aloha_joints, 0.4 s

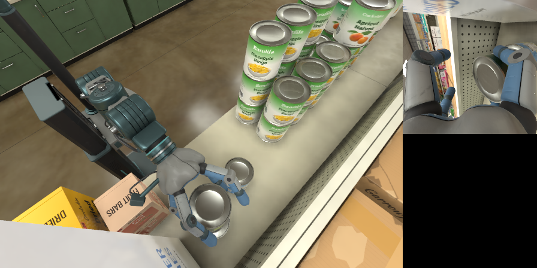R joints 107 -15 8 65 -7 47 -133, 25 -721 1337, 6 -86 -51, 68 40 -61, 126, tips 0 -67 158, 76 0 157, 0 79 156, -67 0 157. Torso joints 588. Camera -21 -757 1774, 30 39 -87, 74 -67 -5
[1.862, -0.258, 0.142, 1.142, -0.126, 0.817, -2.315, 0.79, 0.000, -0.067, 0.158, 0.076, 0.000, 0.157, 0.000, 0.079, 0.156, -0.067, 0.000, 0.157, 0.588]

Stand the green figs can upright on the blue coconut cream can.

[1.848, -0.236, 0.190, 1.115, -0.103, 0.790, -2.326, 0.69, 0.000, -0.067, 0.157, 0.023, 0.000, 0.150, 0.000, 0.022, 0.150, -0.067, 0.000, 0.157, 0.588]
